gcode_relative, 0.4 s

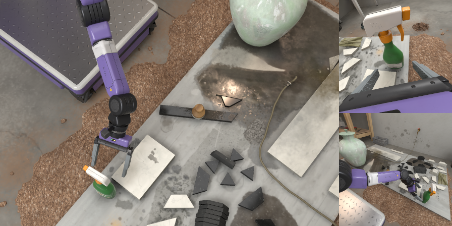R 660 -407 143, 22 -66 -72, -95 -31 0, 110. Camera 1117 -647 1731, -24 32 -92, 79 61 0

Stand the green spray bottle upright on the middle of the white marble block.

G91 G1 X12.0 Y-34.0 Z-28.1
